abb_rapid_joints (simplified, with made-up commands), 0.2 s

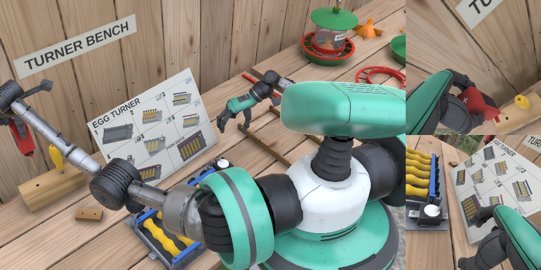R joints 62 25 -61 54 106 -67 -65, 565 -73 99, -8 21 -97, 20 96 19, 69, tips 15 5 124, 24 89 126, 6 88 125, -10 41 66, -21 39 60. L joints 68 34 16 50 10 -85 -19, 586 593 304, 0 1 -100, -96 -29 0, 35, tips 15 -22 124, 23 -72 125, 6 -72 125, -10 -43 56, -22 -42 51. Torso joints 356. Base. Camera -401 447 1123, 66 -28 -70, -38 -93 1
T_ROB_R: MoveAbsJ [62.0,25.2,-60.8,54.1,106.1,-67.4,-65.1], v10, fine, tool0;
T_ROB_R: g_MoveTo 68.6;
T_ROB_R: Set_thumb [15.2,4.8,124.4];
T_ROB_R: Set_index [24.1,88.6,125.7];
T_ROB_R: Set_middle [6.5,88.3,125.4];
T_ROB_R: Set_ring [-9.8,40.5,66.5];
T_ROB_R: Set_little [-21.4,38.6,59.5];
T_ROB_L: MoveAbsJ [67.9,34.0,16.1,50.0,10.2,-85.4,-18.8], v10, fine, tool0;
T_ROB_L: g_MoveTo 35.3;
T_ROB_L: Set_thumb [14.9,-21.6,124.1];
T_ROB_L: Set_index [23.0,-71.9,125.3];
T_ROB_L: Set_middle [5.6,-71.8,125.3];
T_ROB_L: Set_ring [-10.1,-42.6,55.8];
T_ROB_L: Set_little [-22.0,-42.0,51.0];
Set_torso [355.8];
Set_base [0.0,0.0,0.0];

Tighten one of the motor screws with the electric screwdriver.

T_ROB_R: MoveAbsJ [61.9,25.3,-60.7,54.1,106.2,-67.3,-65.2], v10, fine, tool0;
T_ROB_R: g_MoveTo 68.7;
T_ROB_R: Set_thumb [15.3,4.9,124.5];
T_ROB_R: Set_index [24.1,88.7,125.7];
T_ROB_R: Set_middle [6.5,88.4,125.4];
T_ROB_R: Set_little [-21.2,38.6,59.5];
T_ROB_L: MoveAbsJ [72.2,33.8,10.4,48.6,11.9,-86.9,-16.1], v200, fine, tool0;
T_ROB_L: g_MoveTo 20.7;
T_ROB_L: Set_thumb [19.9,-67.6,103.1];
T_ROB_L: Set_index [20.7,-45.8,116.3];
T_ROB_L: Set_middle [5.1,-47.0,115.1];
T_ROB_L: Set_ring [-10.2,-42.8,55.4];
T_ROB_L: Set_little [-21.7,-42.1,51.2];
Set_torso [356.7];
Set_base [0.0,0.1,0.0];
